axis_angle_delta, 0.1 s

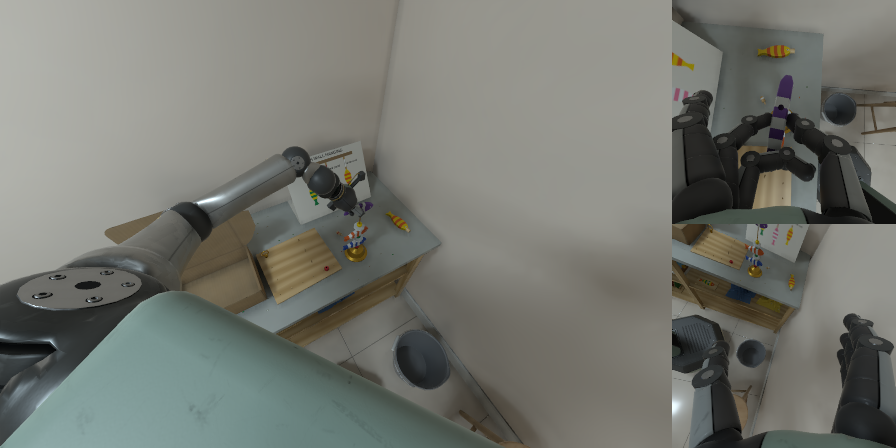R 414 -467 548, 50 58 -65, 87 -35 35, 126, tips 0 -75 145, 23 74 147, 0 74 147, -23 74 147. L 638 160 309, 48 -35 -81, -62 -79 -3, 12, tips 0 10 145, 23 -84 142, 0 -19 145, -23 22 97. Base. Head 23 52. Camera 124 27 887, 57 24 -78, 39 -92 0

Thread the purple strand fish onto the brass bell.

right position: 0.0 0.1 0.0; rotation: -0.69 -0.72 -0.05 0.1
left position: -0.1 0.1 -0.7; rotation: -0.94 -0.13 -0.32 0.1; gripper: 0.0; thumb: 0.0 -0.8 -0.3; index: 0.0 0.0 0.0; middle: 0.0 0.9 -0.3; ring: 0.0 0.0 0.0
base: 0.0 0.0 0.0
